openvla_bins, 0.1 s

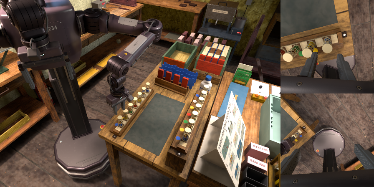R -292 -45 588, -2 74 68, -90 28 -33, 110. L -111 88 942, -2 74 68, -74 45 -50, 39. Base. Camera 864, 2 -74 -68

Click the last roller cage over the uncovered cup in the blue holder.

done
